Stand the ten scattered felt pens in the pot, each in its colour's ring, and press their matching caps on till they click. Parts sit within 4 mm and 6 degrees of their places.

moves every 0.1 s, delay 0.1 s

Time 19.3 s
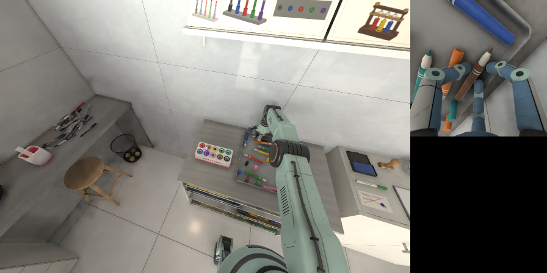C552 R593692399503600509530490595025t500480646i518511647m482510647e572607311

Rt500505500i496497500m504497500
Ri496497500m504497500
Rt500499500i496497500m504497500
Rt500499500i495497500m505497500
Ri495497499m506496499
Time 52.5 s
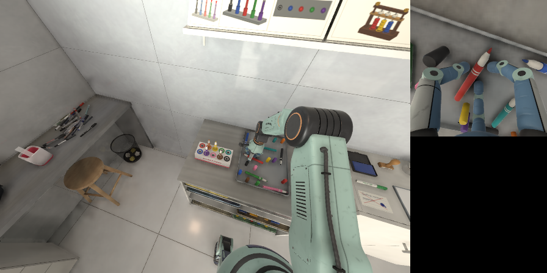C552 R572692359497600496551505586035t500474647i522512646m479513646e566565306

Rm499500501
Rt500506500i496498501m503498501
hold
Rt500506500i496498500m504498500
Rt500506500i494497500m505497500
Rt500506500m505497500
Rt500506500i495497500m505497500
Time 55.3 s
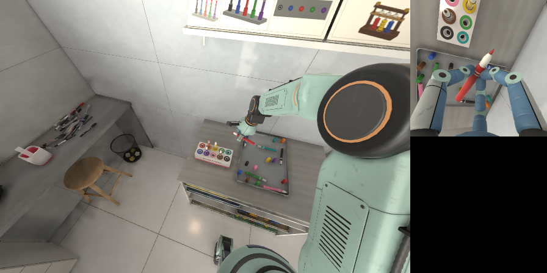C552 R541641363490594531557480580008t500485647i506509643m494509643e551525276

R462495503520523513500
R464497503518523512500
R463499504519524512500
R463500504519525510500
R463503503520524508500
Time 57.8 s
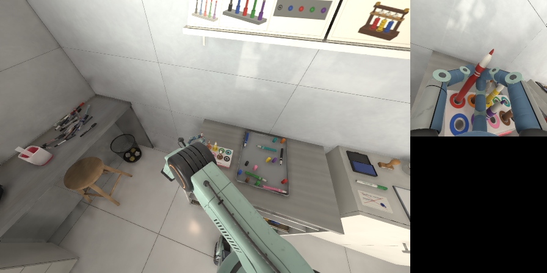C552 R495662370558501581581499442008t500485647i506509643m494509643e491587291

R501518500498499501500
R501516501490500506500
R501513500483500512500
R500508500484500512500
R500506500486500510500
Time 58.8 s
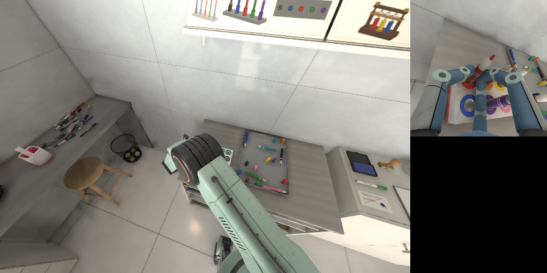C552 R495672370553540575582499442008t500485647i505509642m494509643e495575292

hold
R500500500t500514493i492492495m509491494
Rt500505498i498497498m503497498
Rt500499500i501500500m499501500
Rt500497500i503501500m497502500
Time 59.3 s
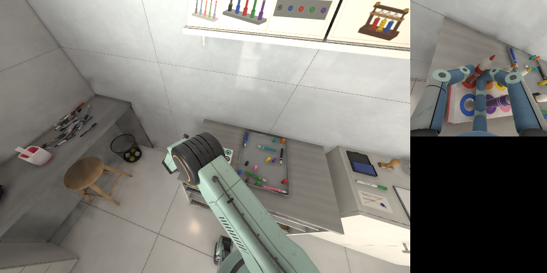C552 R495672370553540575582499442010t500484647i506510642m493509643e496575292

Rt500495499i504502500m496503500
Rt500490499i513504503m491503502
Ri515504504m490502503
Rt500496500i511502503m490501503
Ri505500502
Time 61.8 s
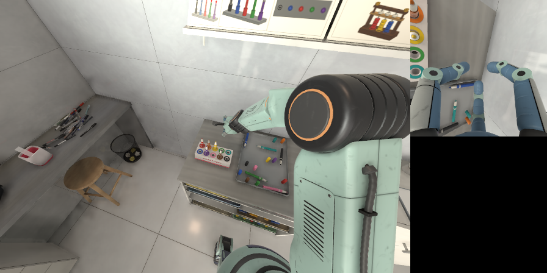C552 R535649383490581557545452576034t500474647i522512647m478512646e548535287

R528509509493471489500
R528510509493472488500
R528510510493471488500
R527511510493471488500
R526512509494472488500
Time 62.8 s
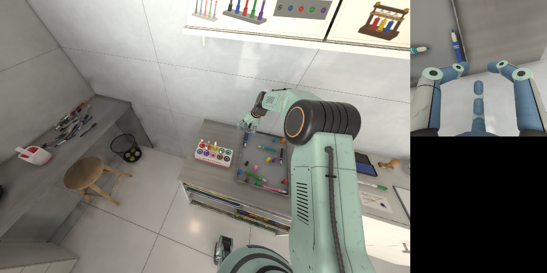C552 R564663391490598516434481573034t500474647i522512647m478512646e562562305

R519522508491473488500
R517526507491475488500
R512528505492478490500
R508527504493483492500
R504516502496490495500
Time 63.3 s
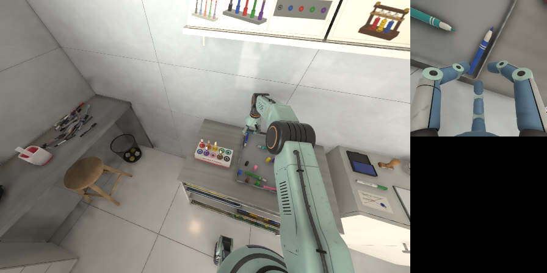C552 R572676394506600498408506538034t500474647i522512647m478512646e561589313

hold
hold
hold
R500511501
R500522500500501500500
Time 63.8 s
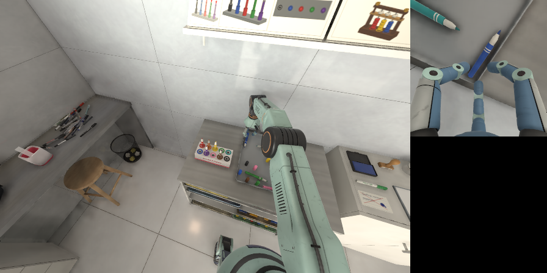C552 R573679394507600497407508535034t500474647i522512647m478512646e561593313

R501526500
R501522500
R500517500
R500511500
R504506499
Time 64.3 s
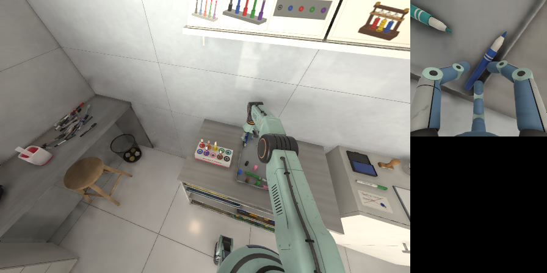C552 R573690394507600497407508536034t500474647i522512647m478512646e561602313

R507502498
R508500497
R508499497
R506500497
R504499498
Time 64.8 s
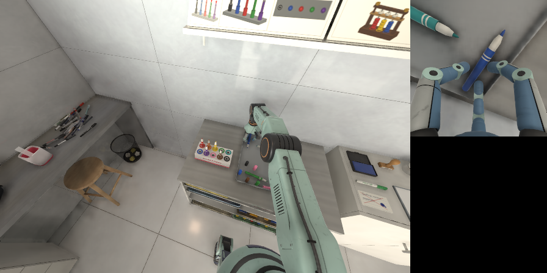C552 R577690393507600497407508536034t500474647i522512647m478512646e563599313

R502494499
R500488499
R496485495501500502500
R493484490502500504500
R491483487502500505500
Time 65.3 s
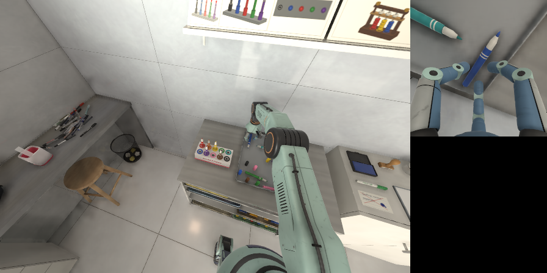C552 R576684390505600499407505536034t500474647i522512647m478512646e563587312

R491484487501500505500
R495490492
hold
hold
hold
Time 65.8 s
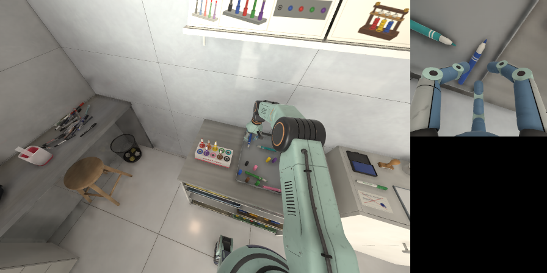C552 R573680387500600500407500536034t500474647i522512647m478512646e564578310

R502510500
R503521499
R502525499
R501523499
R500518500501500500500
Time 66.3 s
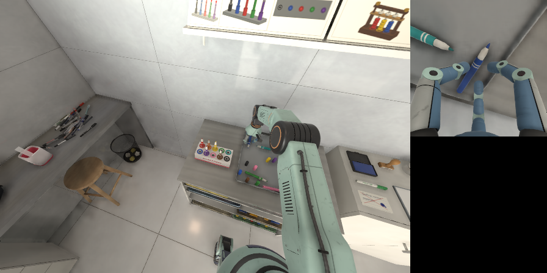C552 R574690386500600499407500536034t500474647i522512647m478512646e564585312

R500512500
hold
R500502500
Ri501500500
hold
Rt500505500i497498500m504498500
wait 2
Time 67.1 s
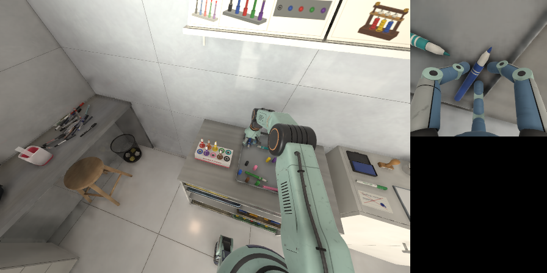C552 R574692387500600500407500536032t500476647i521512646m480512646e564586312

Rt500505500i496498500m504498500
Rt500506499i496498500m504498500
Rt500506499i496498500m504498500
Rt500506500i496498500m504498500
Rt500499500i496498500m504497500
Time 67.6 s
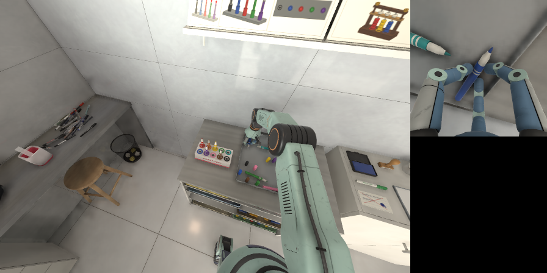C552 R574692387501600500407500536021t500481647i516509646m485509647e564586312

R500502500i496497500m499500500
Ri495497500
Rt500501500i495497500
Rt500501500i495497500
Ri494496499
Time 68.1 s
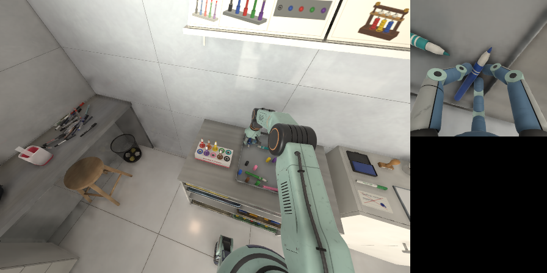C552 R574692387500600500407500536020t500479647i513508647m485509647e564586312

Ri494496499
Ri494496499
R501503500500500500500i494496499
Rt500506498i493495496m505497498
Rt500513494i486491490m513492493
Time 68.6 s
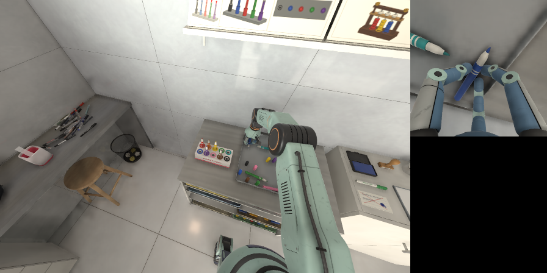C552 R574692386500600500407500536018t500479647i509506648m484509647e565586312

R501503501t500519491i480487485m520488488
Rt500518491i481486485m517490489
hold
hold
R499480500i484487487
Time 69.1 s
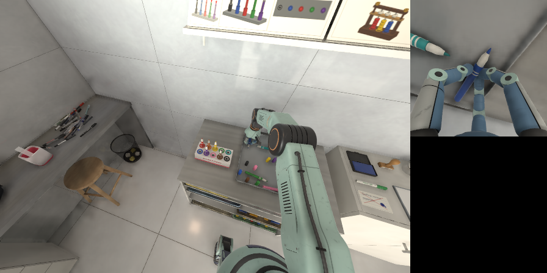C552 R574692386500600500407500536007t500481646i504506645m492506643e564586312

R497458500501500500500
R491443497503499500500
R484439494503497500500
R475439492502495500500
R466445489501494500500
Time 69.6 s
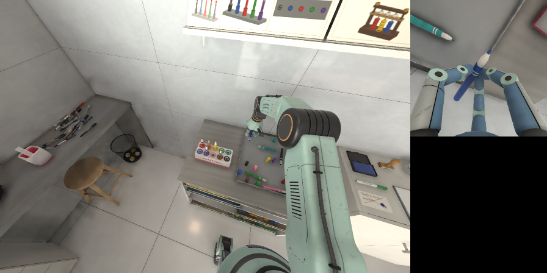C552 R567664384500600505405498532007t500481646i503506645m492505643e560561305

R459453486500490499500
R453459485499484496500
R452468485497478492500
R456478487495473489500
R460485488493471487500
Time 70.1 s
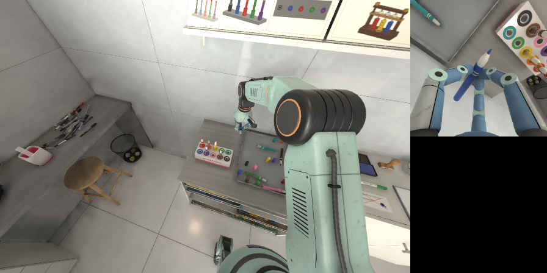C552 R544644376510599503400510498007t500481646i503506645m492505643e546546296

R464488489493471485500
R466491489493472484500
R467494490492473483500
R469496491492474483500
R470498491492474482500
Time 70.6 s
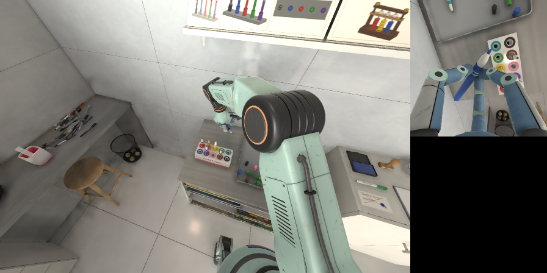C552 R526639370538592502422533447007t500481646i503506645m492505643e530547294

R471499490492474481500
R472500490492475480500
R473502491492477479500
R473504491492477478500
R475504491492478478500
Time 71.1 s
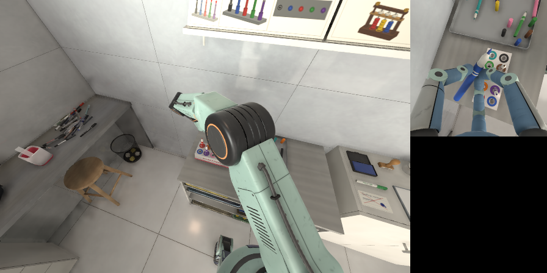C552 R512639366567573514471543415007t500481646i503506645m492505643e512555292

R476505491492479477500
R476507491492480475500
R476508491492481474500
R478510492493482474500
R479512492493482473500
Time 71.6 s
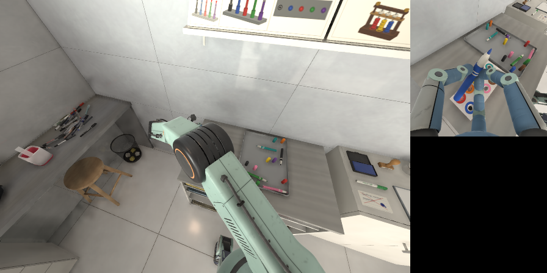C552 R499641362585540534522531408007t500481646i503506645m492505643e496568289

R480515492493484472500
R482517493494485473500
R487520495496488476500
R492520496497491480500
R496513498498495488500
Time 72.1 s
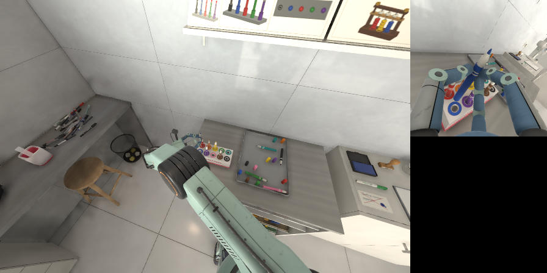C552 R491650359585504553553503415007t500481646i503506645m492505643e486587286

hold
R501500500
hold
hold
hold
R501509499499500500500
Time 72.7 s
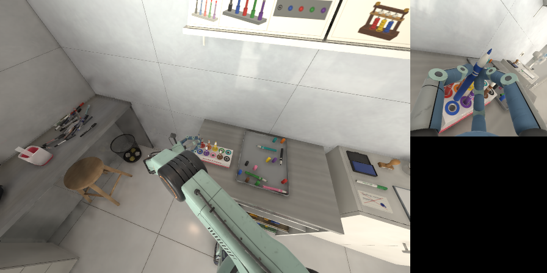C552 R491651359584501554554501416007t500481646i503506645m492505643e485589286

R502518499498500499500
R502520499
R501518500
R500517500
R500515500
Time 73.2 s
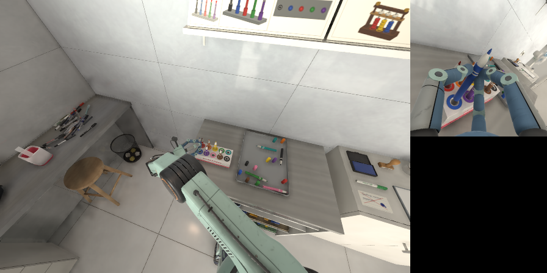C552 R491660359584502554554499416007t500481646i503506645m492505643e485597287

R500516500
R500517500498500501500
R500516500493500509500
R500514500489500517500
R500509500489500518500
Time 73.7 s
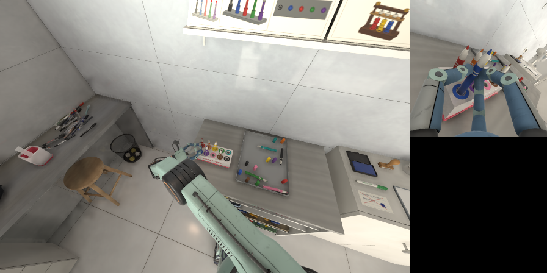C552 R491669359584512554554498416007t500481646i503506645m492506643e485596287

R500507500491500514500
R500504500492500512500
R501502500493500511500
R500501500496500507500
R500500500
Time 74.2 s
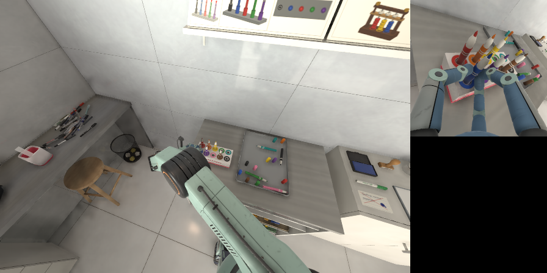C552 R491672359577539550555498416007t500481646i503506644m492506643e488585288

hold
hold
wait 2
R501500501
hold
hold
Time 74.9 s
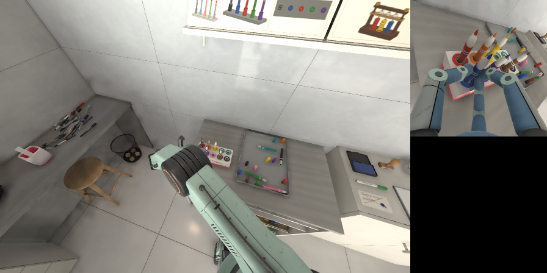C552 R491672359577540550555498416007t500482646i503506644m492506643e488584288

Rt500513494i488490491m510493493
Rt500505498i496497497m504498498
Rt500499500i501500500m499501500
Rt500497500i503501500m497502500
Rt500495500i504502500m496503500
Rt500491500i517507501m491505502
Rt500492500i521508501m491505502
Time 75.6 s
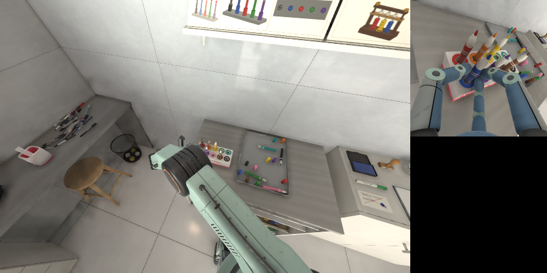C552 R492672359577540550555498416019t500475646i509509645m487509644e488584288

Rt500497500i514505501m492504502
Rt500503500i506501501m495502502
Ri500499501m497501501
R500497500t500502500
R500479500m499500500
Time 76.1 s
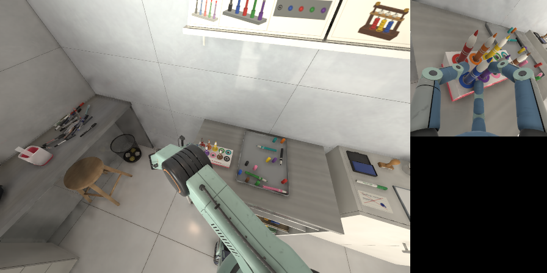C552 R492671359577540550555498416034t500475646i522513646m479513646e489584288

R501460500501501501500
R504452501503505506500
R508457502506509511500
R516470504510515515500
R523483505513520518500
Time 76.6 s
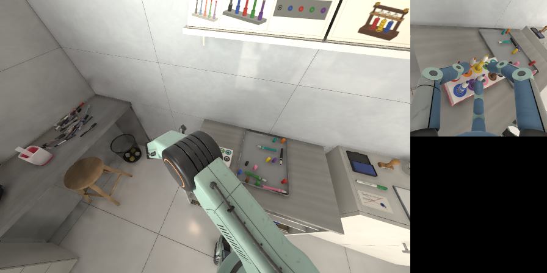C552 R495651359576548544543514411034t500474646i522513647m479512646e495565287

R528491506513523518500
R531493507513525518500
R533496507514525517500
R533498507514525516500
R534499507513526515500
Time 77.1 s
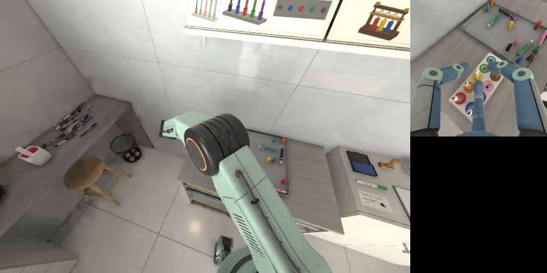C552 R512649362573564524490544411034t500474646i522513647m479512646e508557292

R533499507513526514500
R533500507513527513500
R534501507513528513500
R533503507513528512500
R534503507513528511500
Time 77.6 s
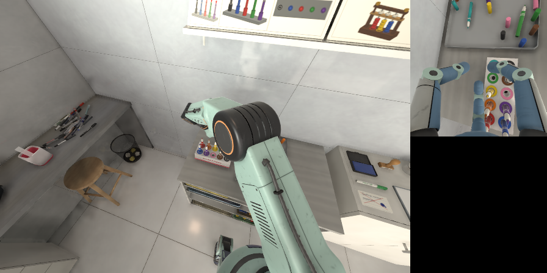C552 R530649366563578506439554443034t500474646i522513647m479512646e522554296

R534503506513528510500
R533504506512528509500
R534505506512529509500
R534505507512530508500
R534505506511530508500
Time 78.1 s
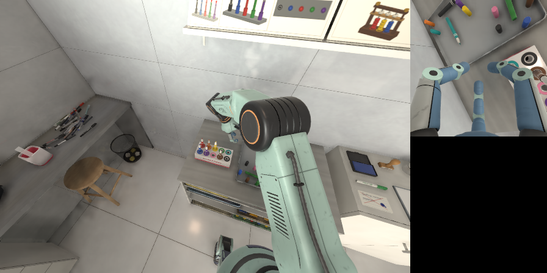C552 R548652369548587495412548498034t500474646i522513647m478512646e536553300

R534507506511529508500
R533507506511529507500
R533508506511530506500
R533509505510530506500
R534509505510530506500
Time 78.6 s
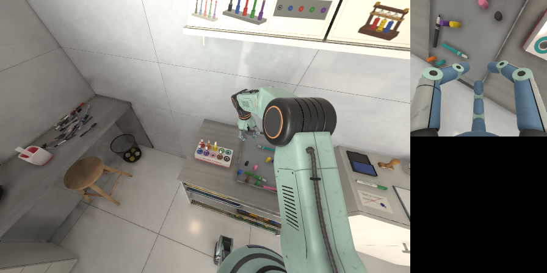C552 R566656372532594491422531555034t500474646i522513647m479512646e550555302

R534510505510531506500
R533511506509531506500
R531513506508531506500
R531515505508530505500
R531516505508531505500
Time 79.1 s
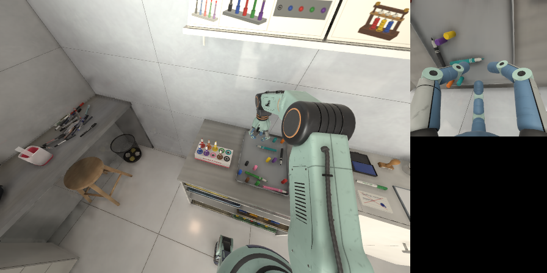C552 R584663375516598493465513593034t500474646i522513647m478512646e564560304

R530518504508531506500
R528521504507531506500
R526524504506530506500
R520528503504526505500
R513527502503521504500
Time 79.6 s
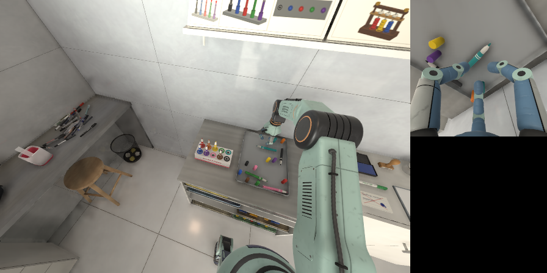C552 R597676377502600499521501598034t500474646i522513647m478512646e576571305

R506517501502511503500
R501505500501503501500
hold
hold
hold
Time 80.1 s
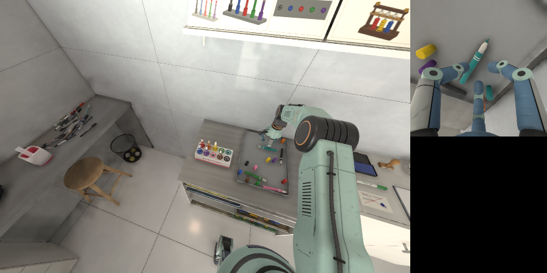C552 R599680377500600500530500595034t500474646i522513647m478512646e577574306

hold
R498511500
R497521500
R498526500
R499523500
R500517499
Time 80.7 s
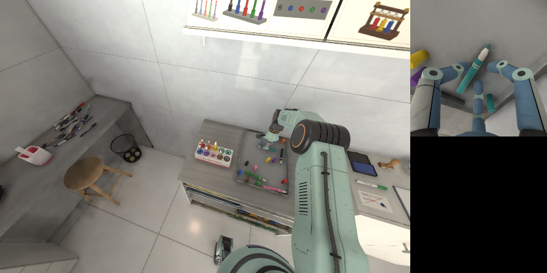C552 R598690377500600500530500595034t500474646i522513647m478512646e577580308

R500512499
R500506500
hold
hold
Rt500505500i496498500m504498500
hold
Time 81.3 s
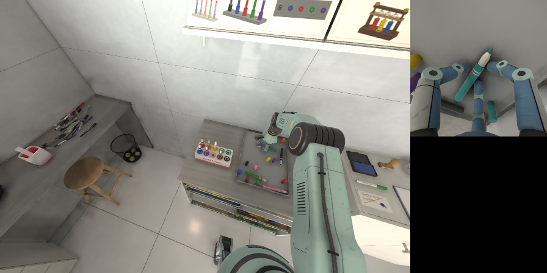C552 R598692378500600500530500595034t500475647i521512646m479512646e578582308

hold
Rt500505500i496497500m504498500
Rt500505500i496498500m504498500
Rt500505500i496498500
Rt500506500i496498500m504498500
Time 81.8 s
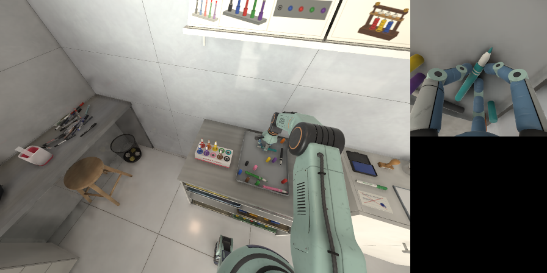C552 R598692377500600500530500595022t500480647i516509647m485509646e578582308

Rt500501499i496497500m504497500
Rt500501499i496497500m500499500
Ri495497500m499500500
Ri495497500
Rt500504498i496498498m504497498
